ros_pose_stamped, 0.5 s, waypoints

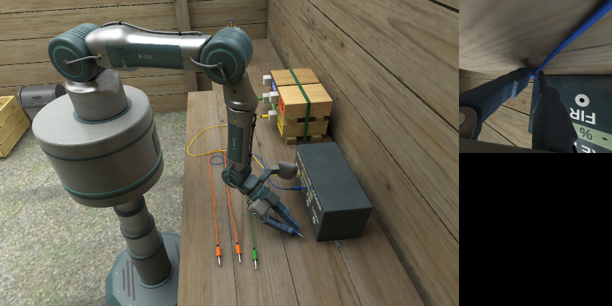R 522 -388 24, 54 -64 -54, 81 57 14, 11. Camera 191 -873 810, 20 74 -65, 95 -30 -4
pose: {position: {x: 0.5216, y: -0.3880, z: 0.0241}, orientation: {x: 0.434, y: 0.765, z: -0.165, w: 0.448}}
gripper: {position: 0.0109}

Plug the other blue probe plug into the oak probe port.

pose: {position: {x: 0.5214, y: -0.3874, z: 0.0545}, orientation: {x: 0.434, y: 0.765, z: -0.164, w: 0.447}}
gripper: {position: 0.0000}
